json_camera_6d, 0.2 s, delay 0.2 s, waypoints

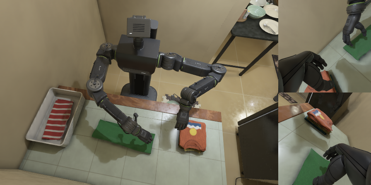R 33 273 958, -6 44 90, 93 36 -12, 60, tips 13 3 105, 17 75 106, 3 75 105, -10 76 102, -22 76 91. L 227 184 914, -5 56 83, 21 -81 55, 40, tips 13 -13 105, 18 -66 105, 3 -66 105, -10 -66 102, -23 -68 92. Base. Camera 1909, 2 -46 -89
{"right": {"position": [0.033, 0.273, 0.958], "rotation": [0.375, -0.822, 0.429, 0.925, 0.360, -0.118], "gripper": 0.060, "thumb": [0.013, 0.003, 0.105], "index": [0.017, 0.075, 0.106], "middle": [0.003, 0.075, 0.105], "ring": [-0.010, 0.076, 0.102], "little": [-0.022, 0.076, 0.091]}, "left": {"position": [0.227, 0.184, 0.914], "rotation": [-0.975, -0.205, 0.081, 0.215, -0.805, 0.553], "gripper": 0.040, "thumb": [0.013, -0.013, 0.105], "index": [0.018, -0.066, 0.105], "middle": [0.003, -0.066, 0.105], "ring": [-0.010, -0.066, 0.102], "little": [-0.023, -0.068, 0.092]}, "base": [0.000, 0.000, 0.000]}

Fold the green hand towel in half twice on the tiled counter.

{"right": {"position": [0.057, 0.289, 0.972], "rotation": [0.301, -0.844, 0.444, 0.951, 0.299, -0.076], "gripper": 0.060, "thumb": [0.013, 0.003, 0.105], "index": [0.017, 0.075, 0.106], "middle": [0.003, 0.076, 0.105], "ring": [-0.010, 0.076, 0.102], "little": [-0.023, 0.078, 0.091]}, "left": {"position": [0.241, 0.181, 0.913], "rotation": [-0.976, -0.205, 0.078, 0.214, -0.812, 0.543], "gripper": 0.040, "thumb": [0.013, -0.012, 0.105], "index": [0.018, -0.066, 0.106], "middle": [0.004, -0.066, 0.105], "ring": [-0.010, -0.066, 0.102], "little": [-0.023, -0.069, 0.092]}, "base": [0.000, 0.000, 0.000]}
